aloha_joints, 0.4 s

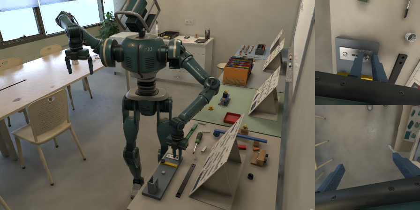R joints -20 138 36 107 -45 84 -142, 389 -253 485, 0 0 -100, 0 100 0, 110. L joints 58 45 -88 83 -110 68 -158, 466 269 39, 0 0 -100, 32 95 0, 21. Torso joints 495. Base. Camera 1547 382 925, -87 -17 -46, -18 98 -3
[1.017, 0.792, -1.531, 1.446, -1.927, 1.181, -2.753, 0.19, -0.343, 2.408, 0.637, 1.863, -0.790, 1.470, -2.474, 1.00, 0.495, 0.000, 0.000, 0.000]

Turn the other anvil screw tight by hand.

[0.967, 0.789, -1.456, 1.450, -1.970, 1.215, -2.046, 0.19, -0.343, 2.408, 0.637, 1.862, -0.790, 1.470, -2.475, 1.00, 0.495, 0.000, 0.000, 0.000]
